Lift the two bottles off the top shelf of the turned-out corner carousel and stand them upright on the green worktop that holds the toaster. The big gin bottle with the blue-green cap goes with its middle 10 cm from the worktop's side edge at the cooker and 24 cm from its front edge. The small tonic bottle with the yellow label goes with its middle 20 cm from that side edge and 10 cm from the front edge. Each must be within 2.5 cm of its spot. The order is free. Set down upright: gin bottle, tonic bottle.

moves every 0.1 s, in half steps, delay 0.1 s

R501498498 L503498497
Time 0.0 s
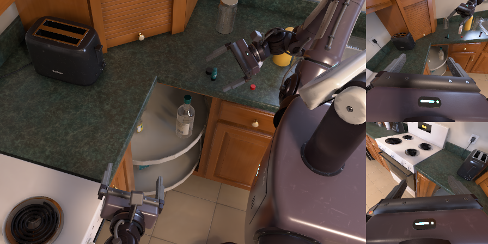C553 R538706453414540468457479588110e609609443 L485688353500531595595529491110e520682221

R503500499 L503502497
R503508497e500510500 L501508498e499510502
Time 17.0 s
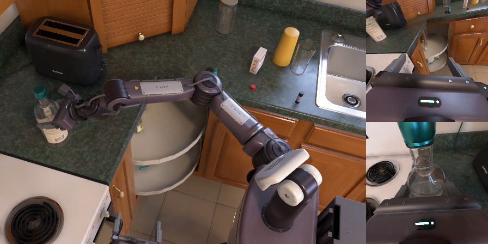C553 R403741431415548519522499598080e533715445 L485759353500531595595529491110e521753221

R506504501
R507502499
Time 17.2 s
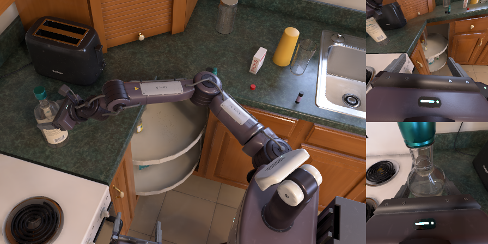C553 R403742431415548519522499598080e533716445 L485759353500531595595529491110e521753221

R507502499
R505502498499498502500
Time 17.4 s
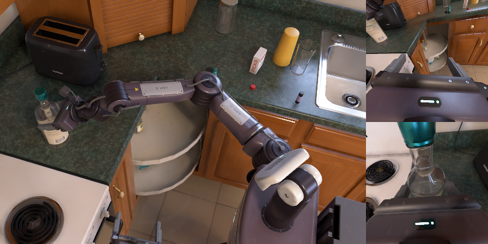C553 R403743431414548519522499598080e533716446 L485759353500531595595529491110e521753221

R504506500
R504494500500500500500
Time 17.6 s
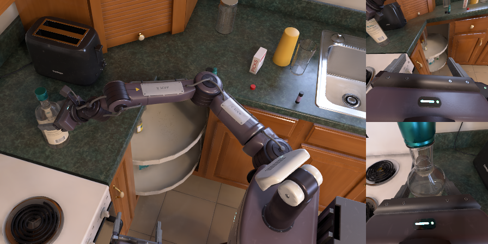C553 R403743431414548519521500598080e534716446 L485759353500531595595529491110e521753221

hold
hold
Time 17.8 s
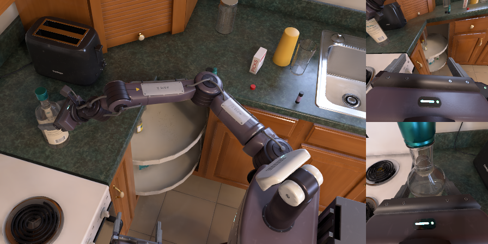C553 R403743431414548519521500598080e534716446 L485759353500531595595529491110e521753221

hold
R505492498
hold
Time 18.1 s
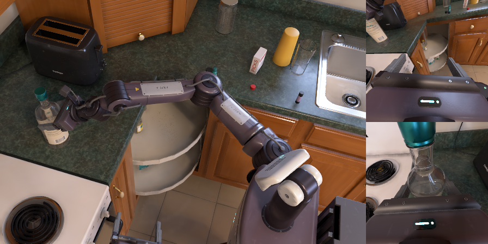C553 R403743431414548519521500598080e534716446 L485759353500531595595529491110e521753221

R503498499500500500530
hold
hold
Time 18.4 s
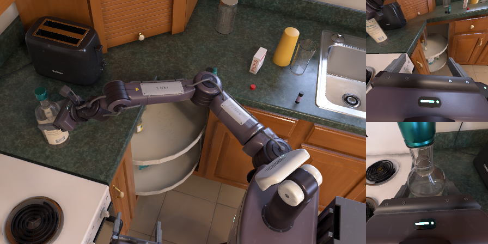C553 R403743431414548519521500598080e533716446 L485759353500531595595529491110e521753221

hold
hold
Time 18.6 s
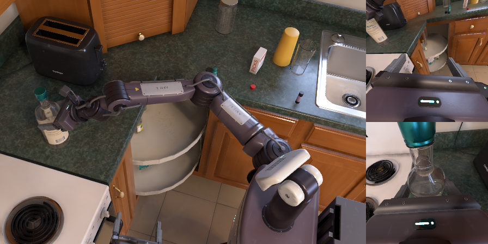C553 R403743431414548519521500598080e533716446 L485759353500531595595529491110e521753221

hold
hold
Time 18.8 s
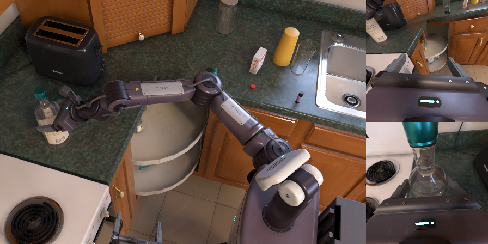C553 R403742431414548519521500598102e533716446 L485759353500531595595529491110e521753221

hold
hold
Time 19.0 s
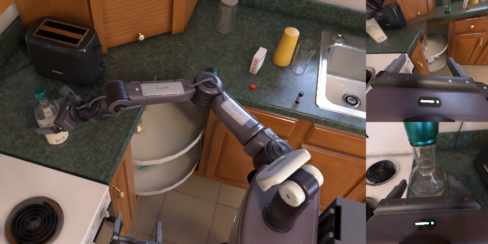C553 R403743431414548519521500598110e533716446 L485759353500531595595529491110e521753221

R503498499
hold
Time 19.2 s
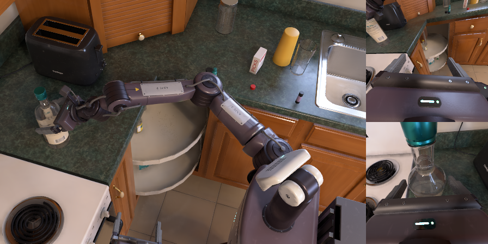C553 R403743431414548519521500598110e533716446 L485759353500531595595529491110e521753221

hold
hold
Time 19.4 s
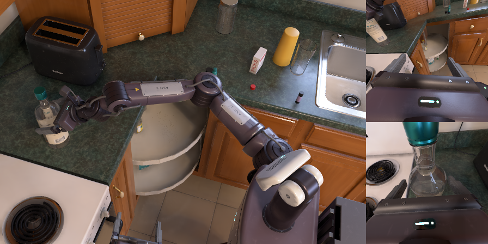C553 R403743431414548519521499598110e533716446 L485759353500531595595529491110e521753221

hold
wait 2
R506498501
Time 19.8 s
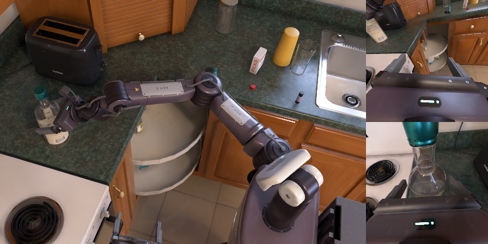C553 R403743431414548519521499598110e533716446 L485759353500531595595529491110e521753221

R521494496
R540490493
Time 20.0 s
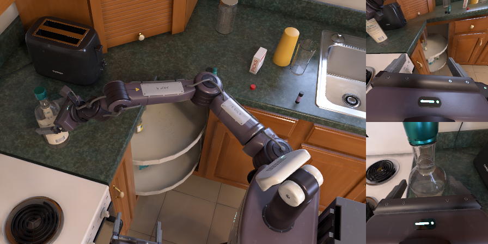C553 R405743431414548519521499598110e534716447 L485759353500531595595529491110e521753221

R565484487
R585480485
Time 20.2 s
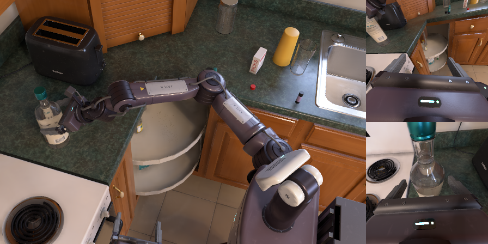C553 R409742430414548519521499598110e536716448 L485759353500531595595529491110e521753221

R600484486
R606496491
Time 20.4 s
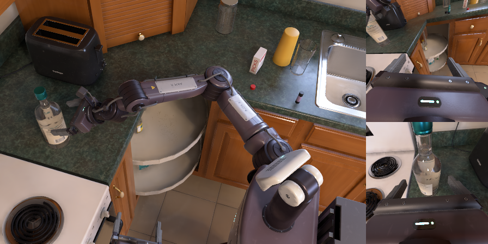C553 R422739428414548519521500598110e545716455 L485759353500531595595529491110e521753221

R605516504500500496500
R601532518498500495481
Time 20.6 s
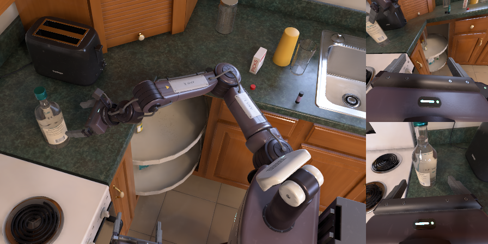C553 R431740427414548519521499598110e549717457 L485759353500531595595529491110e521753221

R600542526498502495500e581516535
R599546528499502493500
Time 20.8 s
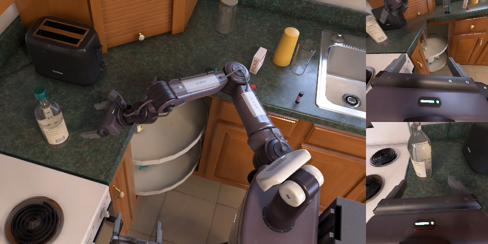C553 R441744430415550519521500598110e557719462 L485759353500531595595529491110e521753221

R597548527499500493500
R595550528498502495500
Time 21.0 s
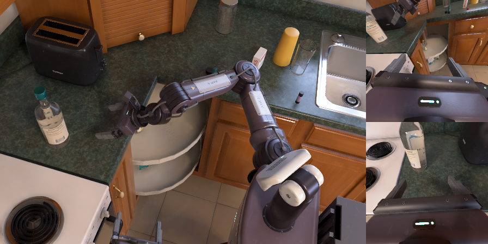C553 R452749433416552519522500598108e566720465 L485759353500531595595529491110e520753221

R590556533498502495500
R584560537499502493500
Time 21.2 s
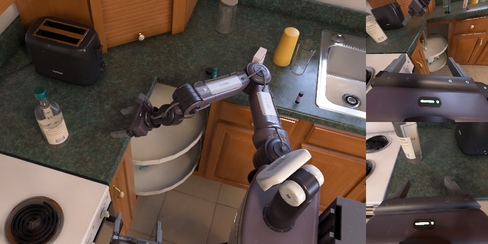C553 R462755436417553519523500597091e577724467 L485759353500531595595529491110e520753221

R576566542498504495500
R568572545500506496500
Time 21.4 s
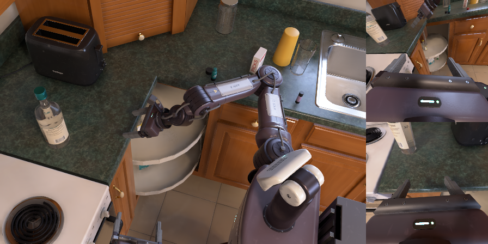C553 R471762440419555520524500597091e588727468 L485759353500531595595529491110e520753221

R557578551500506496500
R545582552499506497500
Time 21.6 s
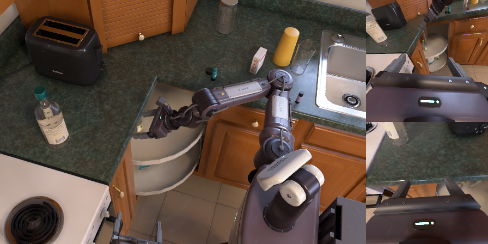C553 R480772447421557522527500596091e603731466 L485759353500531595595529491110e520753221

R534586556499508497500
R525588559499508497500
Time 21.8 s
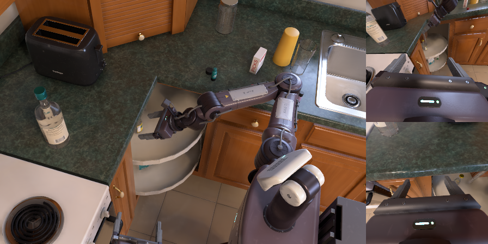C553 R483782453422558524529500596091e609731464 L485759353500531595595529491110e520753222

R516588559499510497500
R510588559499510497500
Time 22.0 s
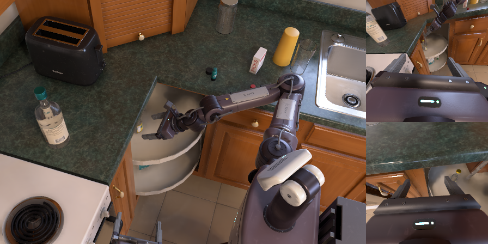C553 R485790459423558526532500595091e610731464 L485759353500531595595529491110e520753222

R507588560498510499500
R504586561500510500500
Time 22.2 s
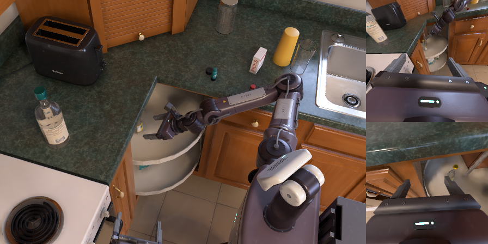C553 R485800465425559529535500593091e609731464 L485759353500531595595529491110e520753222

R502584562500508500500
R501584564500508500500
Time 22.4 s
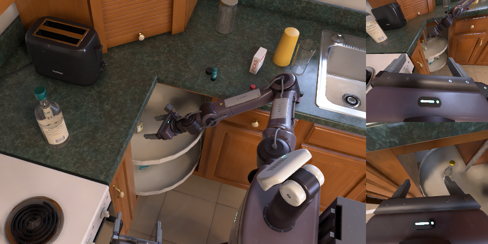C553 R486810472426560531539500592091e606732465 L485759353500531595595529491110e520753222

R500584565500508500500
R496582566500508500500e439522511
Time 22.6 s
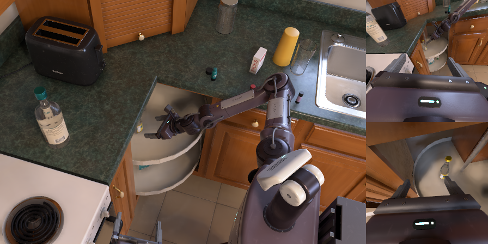C553 R486822482427560534542500591091e598735467 L485759353500531595595529491110e520753221

R493580567502508501500e431522507
R492576569503508503500
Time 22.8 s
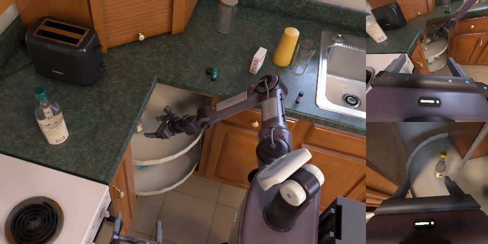C553 R485829488428560535544500590091e595736467 L485759353500531595595529491110e520753221

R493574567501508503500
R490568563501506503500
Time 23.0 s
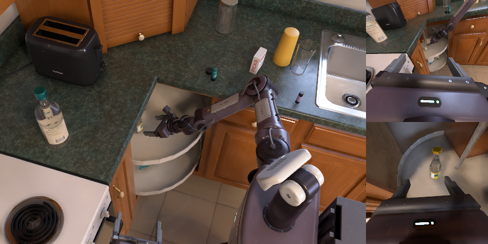C553 R484838495428559538547500588091e587739468 L485759353500531595595529491110e520753221

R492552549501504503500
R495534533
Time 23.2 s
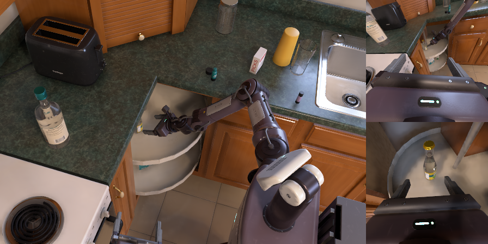C553 R483845502428558539548500588091e580743467 L485759353500531595595529491110e520753221

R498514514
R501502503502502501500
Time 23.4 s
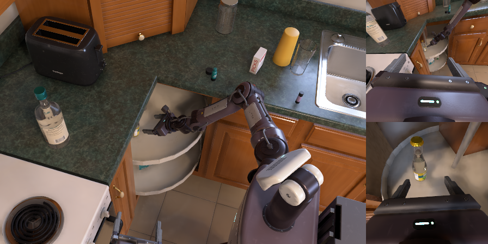C553 R482848505428557540549500587091e577747466 L485759353500531595595529491110e520753221

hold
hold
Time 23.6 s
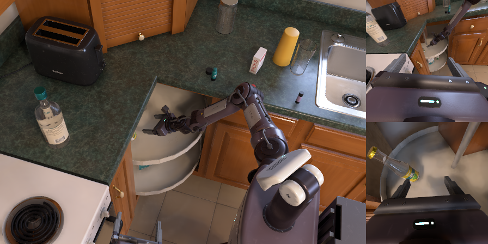C553 R482848505428557540549500587091e576747466 L485759353500531595595529491110e520753221

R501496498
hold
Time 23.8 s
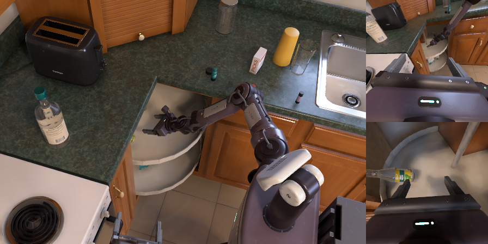C553 R482848505429557541549500587091e576747466 L485759353500531595595529491110e520753221

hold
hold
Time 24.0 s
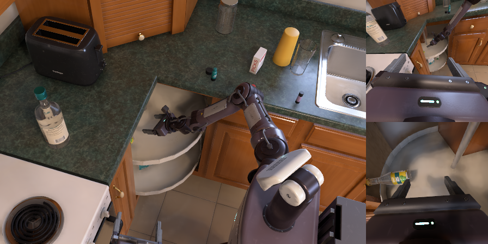C553 R482848505429557541549500587091e576747466 L485759353500531595595529491110e520753221

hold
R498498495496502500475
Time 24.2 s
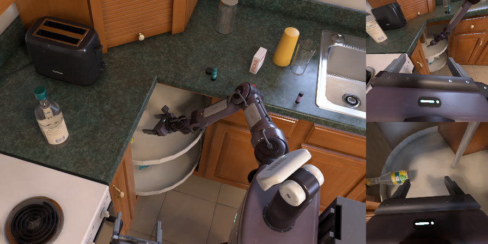C553 R482848505429557541549500587091e576747466 L485759353500531595595529491110e520753221

R495500491488506502500
R490500487481510505500
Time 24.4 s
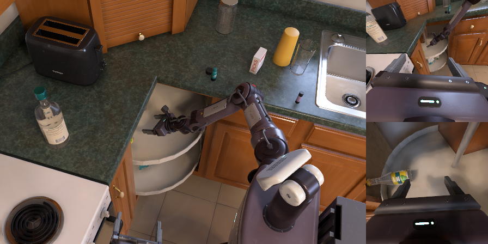C553 R482848505429558540550502586091e576747466 L485759353500531595595529491110e520753221

R486502483473514506500
R483502479471516507500
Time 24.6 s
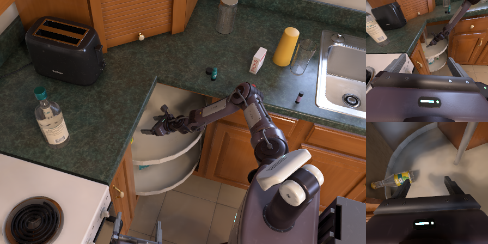C553 R480849503430561537555513582083e575747466 L485759353500531595595529491110e520753221

R483500479471516507500
R483500479471518507500
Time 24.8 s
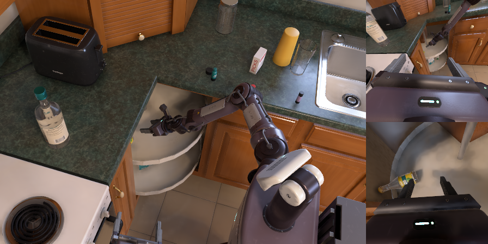C553 R478849501430562535559522578065e575748466 L485759353500531595595529491110e520753221

R483500479470518504500
R484502478470518504500
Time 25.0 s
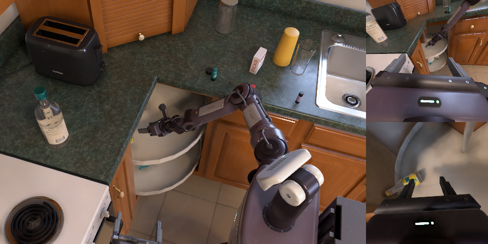C553 R476850499431564533563532571066e574748465 L485759353500531595595529491110e520753221

R484502478472518505500
R485502478471520503500
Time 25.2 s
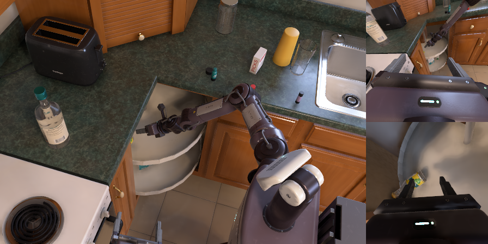C553 R474850497432567530567541562066e574748465 L485759353500531595595529491110e520753221

R485500480471520503500
R483500479472520503500
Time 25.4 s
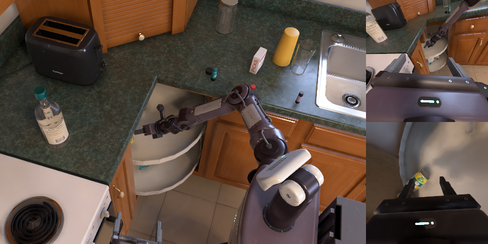C553 R472850494434570527572550549066e572749465 L485759353500531595595529491110e520753221

R483502479472520503500
R483500479471522501500
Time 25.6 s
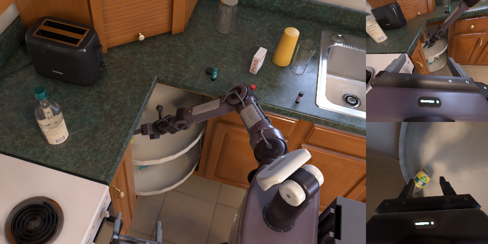C553 R470851492435572524575555537066e571750464 L485759353500531595595529491110e520753221

R483500479471522501500e476502494
R484500478473522501500
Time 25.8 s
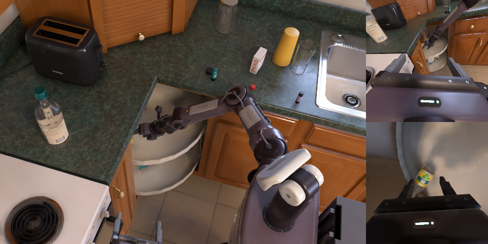C553 R468851490437574522577559524066e569750464 L485759353500531595595529491110e520753221

R484502478474522500500
R484504478474522500500
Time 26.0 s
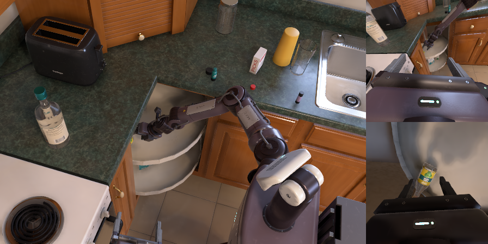C553 R466852488438576520578560515066e568750464 L485759353500531595595529491110e520753221

R483502479475524498500
R485500480475524498500
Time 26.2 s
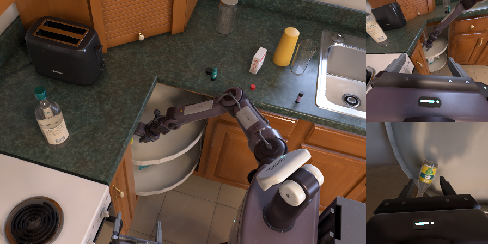C553 R464852486440578518579561501066e566751463 L485759353500531595595529491110e520753221

R483500479475524498500
R486502481477524497500
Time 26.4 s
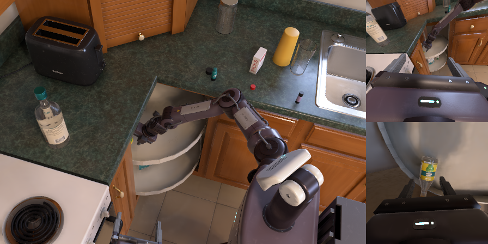C553 R462853483443581515579559484066e563753461 L485759353500531595595529491110e520753221

R486500481479522498500
R489500484485516500500
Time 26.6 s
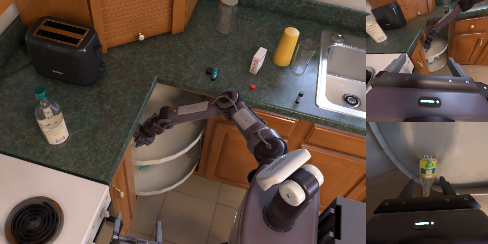C553 R460853482444582513578557476066e562753461 L485759353500531595595529491110e520753221

R494500489490510498500
R498498495494506498500
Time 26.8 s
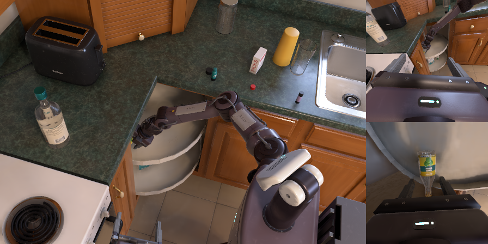C553 R459853480445583512577556468066e560754460 L485759353500531595595529491110e520753221

hold
hold
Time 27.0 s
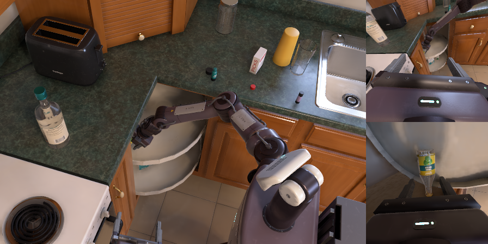C553 R459853480446583511577554466066e559754460 L485759353500531595595529491110e520753221

hold
hold
R501498498
hold
hold
R501498498
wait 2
R493512501502500501500
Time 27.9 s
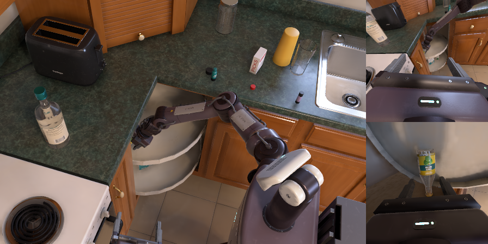C553 R459853480446583512577554466066e559754460 L485759353500531595595529491110e520753221

R484526506
R480536506502502501500
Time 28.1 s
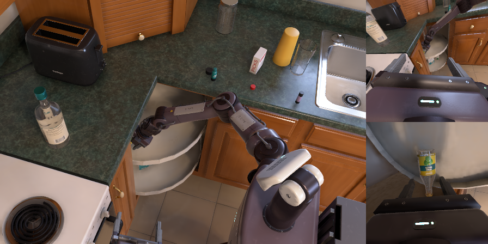C553 R457855480446583512577555466066e556756458 L485759353500531595595529491110e520753221

R479538508503502499500
R480534506503502499500
